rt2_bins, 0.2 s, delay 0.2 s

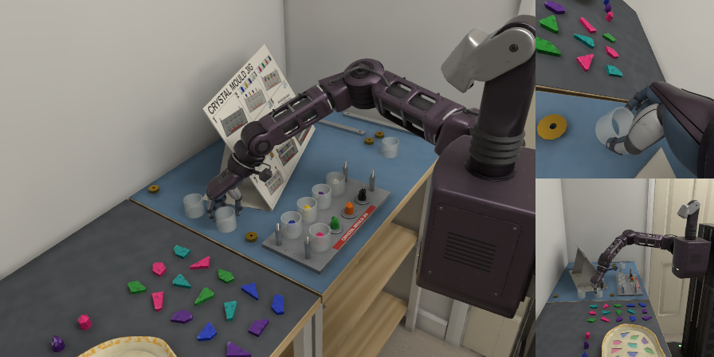R 588 -34 36, 0 0 -100, 67 74 0, 27, tips 13 11 104, 13 65 105, 5 36 57, -8 34 51, -18 33 46. Base. Camera -3 670 759, 45 -69 -57, -86 -51 -6

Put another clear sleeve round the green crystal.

0 116 123 151 128 128 154 214 128 128 128 128 128 128 128 128 128 128 128 128 128 128 128 128 128 128
